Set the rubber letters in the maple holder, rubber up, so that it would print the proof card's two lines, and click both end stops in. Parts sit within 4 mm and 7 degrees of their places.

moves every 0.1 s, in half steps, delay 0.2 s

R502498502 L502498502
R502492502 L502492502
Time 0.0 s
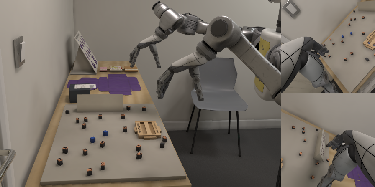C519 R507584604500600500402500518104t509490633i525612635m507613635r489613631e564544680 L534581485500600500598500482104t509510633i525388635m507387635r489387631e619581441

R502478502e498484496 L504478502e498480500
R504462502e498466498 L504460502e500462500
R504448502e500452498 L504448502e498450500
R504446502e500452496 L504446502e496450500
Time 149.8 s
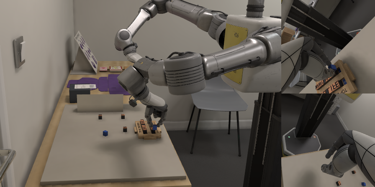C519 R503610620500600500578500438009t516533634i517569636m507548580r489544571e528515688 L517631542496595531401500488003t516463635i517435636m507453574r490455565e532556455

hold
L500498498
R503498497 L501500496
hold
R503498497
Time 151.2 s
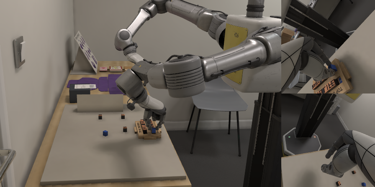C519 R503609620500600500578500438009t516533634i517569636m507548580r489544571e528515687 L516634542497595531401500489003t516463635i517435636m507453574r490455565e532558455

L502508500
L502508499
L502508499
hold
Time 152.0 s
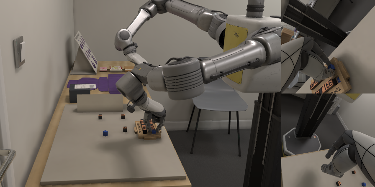C519 R503609620500600500578500438009t516533634i517569636m507548580r489544571e528515687 L516637542497595531401500489003t516463635i517435636m507453574r490455565e532560456

Lt500498500i500502500
Lt500501500i500499500
hold
Lt500501500
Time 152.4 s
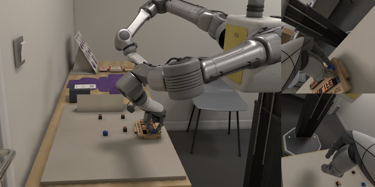C519 R503609620500600500578500438009t516533634i517569636m507548580r489544571e528515687 L516636542497595531401500489004t516464635i517434637m507453574r490455565e532560456

Li500499500
Lt499503500i499497500
Lt499504499i499496499m500500502r500500502
Lt500503499i500498499r500501504
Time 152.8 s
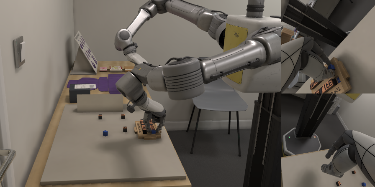C519 R503610620500600500578500438009t516533634i517569636m507548580r489544571e528515687 L516637542497595531401500489007t516466635i517433636m507453574r490455565e532560456

Lt500501499m500500502r500501504
Lt500499500m499500502r500501503
L502492499m499500502r500500502
L502484499498500500500m500500502
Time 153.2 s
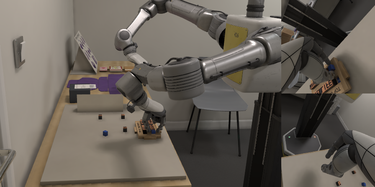C519 R503609620500600500578500438009t516533634i517569636m507548580r489544571e528515687 L516636542497595531401500489010t515468634i517431635m507453577r490457570e532560456

L502480500492500500500i499501500m500500502
L503482503482500498500m500500502
L502488507470500497500e465468549
L502494507460500496500e459470564
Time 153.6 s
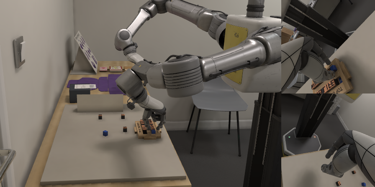C519 R503609620500600500578500438009t516533634i517569636m507548580r489544571e528515687 L516633542498597523401500489009t516467634i516431636m507453580r490456571e530557458

L502496507464500497500
L503498505476500498500
L502498500488500499500
hold
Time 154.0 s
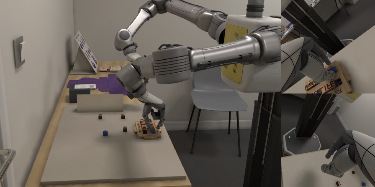C519 R503610620500600500578500438009t516533634i517569636m507548580r489544571e528515687 L516633543500600501401500489009t516467635i516431636m507453580r490456571e523552469

hold
hold
Lt500498500i500502500
Lt501494500i501505500
Li501505500
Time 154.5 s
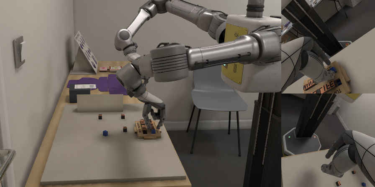C519 R503610620500600500578500438009t516533634i517569636m507548580r489544571e528515687 L516633543500600500401500489008t516467635i516432636m507453580r490456571e523552470

Lt501495500i501506500
Lt501495500i500505500
Lt501495500i500505500
Lt501495500i501506500
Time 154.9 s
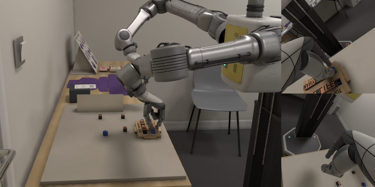C519 R503610620500600500578500438009t516533634i517569636m507548580r489544571e528515687 L516633543500600500401500489000t517460635i517439636m507453580r490456571e523552470

Lt500498500
Lt501492497i502509497m500500499r500500499
L502506499t502481493i503519492m500500497r500500497
L502514499t502479492i503520491m500500496
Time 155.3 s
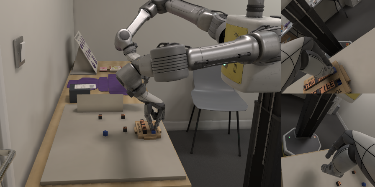C519 R503610620500600500578500438009t516533634i517569636m507548580r489544571e528515687 L516633543500600500401500489000t517456634i519444636m507453579r490456570e523552470

L502518499t502489496i501510496m500500497r500500497
L502520499t500497499i499503499m500500497r500500497
L502526499t502488495i501513495m500500497r500500497
L502530499t505478490i504524489m500500497r500500497
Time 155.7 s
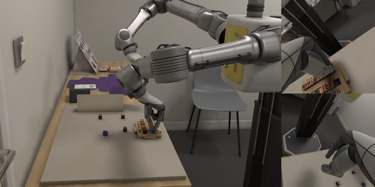C519 R504609620500600500578500438009t516533634i517569636m507548580r489544571e528515687 L516635543500600500401500489000t518455634i519444636m507453575r490456567e523553470

Lt505473488i505528486m500500497r500499497
L502530499t503472488m500500497
Lt503473488m500500497r500499498
Lt503473488m500499497r499499498
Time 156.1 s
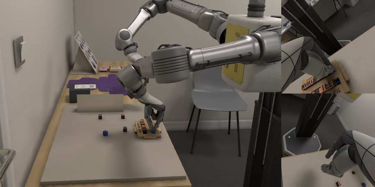C519 R504609620500600500578500438009t516533634i517569636m507548580r489544571e528515687 L516635543499600500401499490000t518454634i518444636m507453571r490455563e523554470

L503520497t503473488
L503510497t503473488m500499498r500499499
L502504499t503473487r500499499e500500500
L502498499t503473487e497492503
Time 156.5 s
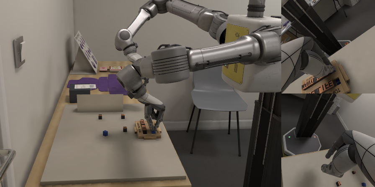C519 R503610620500600500578500438009t516533634i517569636m507548580r489544571e528515687 L516635543500600500401500490000t518454634i518444636m507452568r489454561e523554470

L504496499t503473487e500498500
Lt503473487e500502502
Lt503473487
Lt503473487
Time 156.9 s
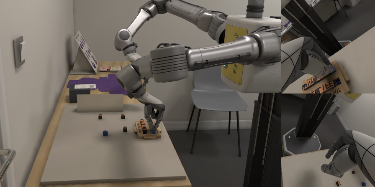C519 R503609620500600500578500438009t516533634i517569636m507548580r489544571e528515687 L516634543500600500401500489000t518454634i518444636m507452567r489454560e523553470

Lt503474488
Lt502482492i504519491m500500503r500501502
Lt499500498i500502498m500501506r500501506
Lt498512500i499489500m500500508r501504508
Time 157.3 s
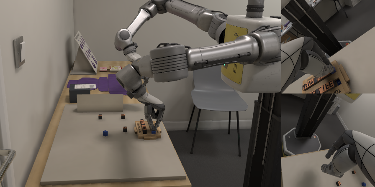C519 R503609620500600500578500438009t516533634i517569636m507548580r489544571e528515687 L516634543500600500401500489000t518454634i518444636m507452568r489454561e523552470

Lt498512500i499488500m500501505r500503508
Lm500500503r500501505
Lm500500502r500499503
Lm500500502
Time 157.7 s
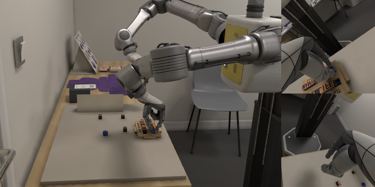C519 R503609620500600500578500438009t516533634i517569636m507548580r489544571e528515687 L517634543500600500401500489007t516466634i517433635m507453576r489457570e523552470

Lm500500502
L503504497t500500501m500500502
L503508497m500500502
L502510499
L502510499
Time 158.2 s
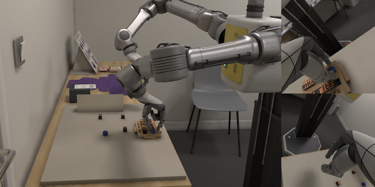C519 R503609620500600500578500438009t516533634i517569636m507548580r489544571e528515687 L517635542500600500401500489009t516467634i517432635m507452579r489456572e523553470

hold
hold
hold
Lt501495500i500503500
